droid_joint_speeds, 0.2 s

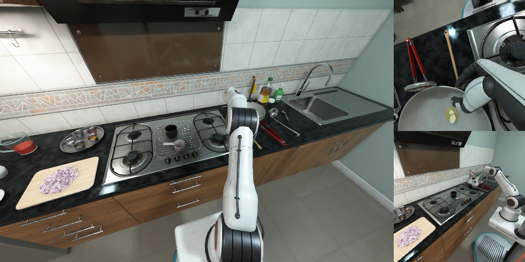R joints 24 49 60 -46 77 -166, 701 -445 54, 36 -75 -56, -54 32 -78, 33, tips 21 39 176, 30 94 178, 6 94 178, -17 95 173, -39 97 155. Torso joints 524. Base. Head -16 42. Camera 23 131 679, 71 -21 -67, -28 -96 0

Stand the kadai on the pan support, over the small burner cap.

[0.00, 0.02, -0.03, 0.00, 0.01, -0.01, 0.75, 0.000, 0.000, 0.000, 0.000, 0.000, 0.000, 0.000, 0.000, 0.000, 0.000, 0.000, 0.000, 0.000, 0.000, 0.000, 0.000, 0.000, 0.000, 0.00, 0.00, 0.00]
